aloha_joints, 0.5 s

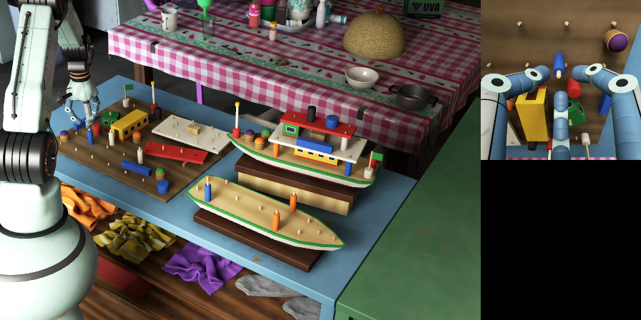R joints -32 34 101 -5 40 -24, 425 272 97, 0 0 -100, 51 86 0, 29, tips 0 -22 147, 19 11 147, -19 11 147. Torso joints 310. Base. Camera -726 -1010 1124, 70 43 -57, 54 -84 3
[-0.563, 0.597, 1.769, -0.079, 0.700, -0.412, 0.20, 0.000, -0.022, 0.147, 0.019, 0.011, 0.147, -0.019, 0.011, 0.147, 0.310, 0.000, 0.000, 0.000]

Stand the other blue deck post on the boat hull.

[-0.548, 0.676, 1.765, -0.072, 0.623, -0.430, 0.20, 0.000, -0.022, 0.147, 0.019, 0.012, 0.147, -0.019, 0.011, 0.147, 0.310, 0.000, 0.000, 0.000]
